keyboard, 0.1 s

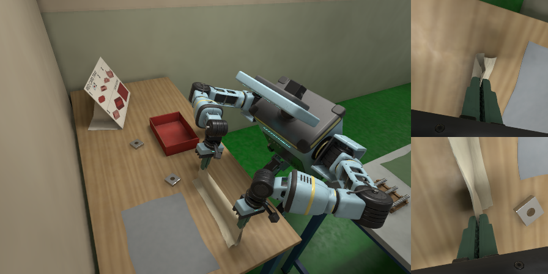R 43 789 760, -19 98 -9, -87 -21 -44, 3. L 180 791 483, -19 98 -10, -87 -21 -44, 3. Base. Camera 1688, 4 63 77, 100 -6 0

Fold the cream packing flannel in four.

R> d6 f5 w3 k1 j2 z2 L> d6 f5 w3 k1 j2
